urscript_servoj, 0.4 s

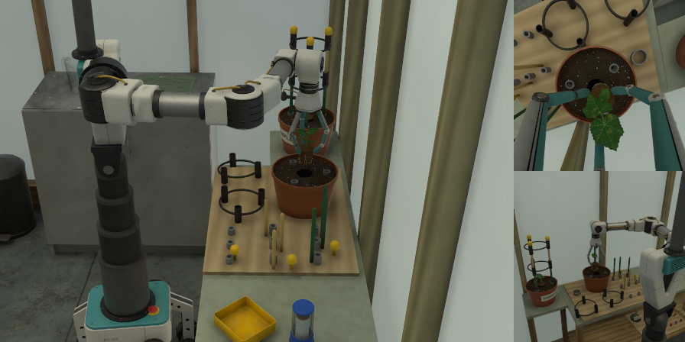R joints 94 22 -93 90 93 -88 35, 619 -28 1021, 0 0 -100, 84 54 0, 45, tips 0 -26 199, 27 15 199, -26 15 199. Torso joints 418. Base. Camera 254 -1845 2074, 10 85 -52, 99 -11 0
servoj([1.6325, 0.3878, -1.6226, 1.5767, 1.6165, -1.5386, 0.6139])
rq_move(189)
set_thumb([0.000, -0.026, 0.199])
set_index([0.027, 0.015, 0.199])
set_middle([-0.026, 0.015, 0.199])
set_torso([0.418])
set_base([0.000, 0.000, 0.0000])

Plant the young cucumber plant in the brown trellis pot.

servoj([1.6228, 0.4108, -1.6369, 1.5878, 1.6075, -1.5259, 0.6017])
rq_move(211)
set_thumb([0.000, -0.020, 0.197])
set_index([0.017, 0.008, 0.197])
set_middle([-0.019, 0.012, 0.198])
set_torso([0.424])
set_base([0.000, 0.000, -0.0002])
